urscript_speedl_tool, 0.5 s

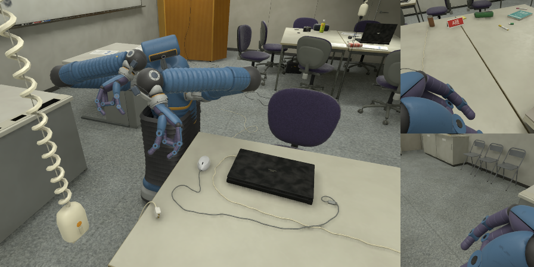R -332 447 920, 10 79 -61, -99 0 -16, 36, tips 16 5 144, 15 77 142, 6 35 80, -9 31 71. L -116 465 672, -24 81 -53, -96 -12 24, 27, tips 16 -11 144, 15 -71 142, 6 -35 79, -9 -31 70. Camera 1525, 1 51 86, 100 -1 0

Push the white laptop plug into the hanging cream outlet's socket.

speedl(in_tool([0.000, 0.001, 0.001, 0.00, 0.00, 0.00]), a=5) # right
rq_move(180) # right
set_thumb([0.000, 0.000, 0.000]) # right
set_index([0.000, 0.000, 0.000]) # right
set_middle([0.000, 0.000, 0.000]) # right
set_ring([0.000, 0.000, 0.000]) # right
speedl(in_tool([-0.103, 0.003, 0.126, 0.19, -0.52, -0.40]), a=5) # left
rq_move(195) # left
set_thumb([0.000, 0.000, 0.000]) # left
set_index([0.000, 0.000, 0.000]) # left
set_middle([0.000, 0.000, 0.000]) # left
set_ring([0.000, 0.000, 0.000]) # left
